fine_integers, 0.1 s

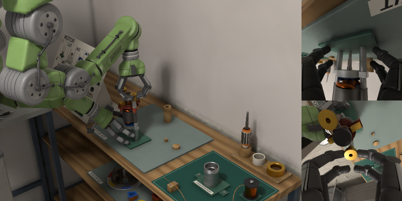R 432 -109 204, -7 -15 -99, 90 -44 0, 20, tips 18 -19 131, 18 17 131, -18 11 128, -18 -11 128. L 430 -49 41, 65 -37 -66, 48 88 -2, 92, tips 19 54 146, 18 -55 146, -18 -54 147, -18 54 147. Base. Camera -329 -1300 927, 51 73 -46, 81 -59 -5
43223,-10915,20384,25801,16153,-2101,1995,1814,-1943,13113,1842,1652,13078,-1842,1128,12831,-1842,-1088,12826,42999,-4896,4096,5588,22371,-2815,9245,1880,5383,14624,1842,-5462,14616,-1842,-5369,14659,-1842,5390,14682,0,0,0

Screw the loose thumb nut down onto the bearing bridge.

43314,-11046,20297,25805,16167,-2110,2328,1814,-2141,13112,1842,1778,13072,-1842,1457,12957,-1842,-1418,12951,42772,-4642,2717,5724,22470,-2359,10261,1840,5315,14680,1842,-6477,14536,-1842,-5435,14651,-1842,5424,14679,-15,10,2
